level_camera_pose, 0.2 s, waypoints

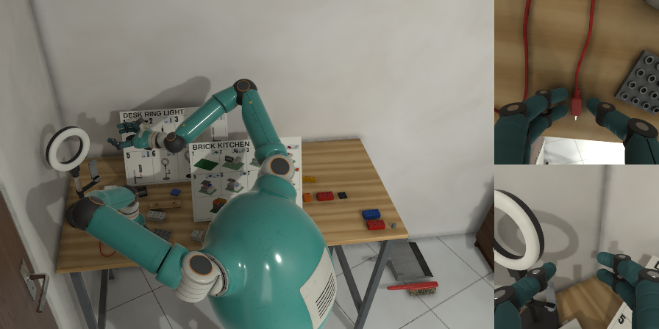R -424 1101 1374, -92 17 36, 36 -3 93, 49, tips 0 -34 146, 12 33 146, -12 32 146. L -353 1396 1129, 0 100 -1, 98 0 21, 22, tips 0 20 145, 12 -19 147, -12 -19 147. Base. Camera 1416, 2 67 75, 100 -3 0
R394775593408517536536497593049t500500500i500500500m500500500 L412849532500600499598500521022t500500500i500500500m500500500 B500500500

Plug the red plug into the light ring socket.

hold
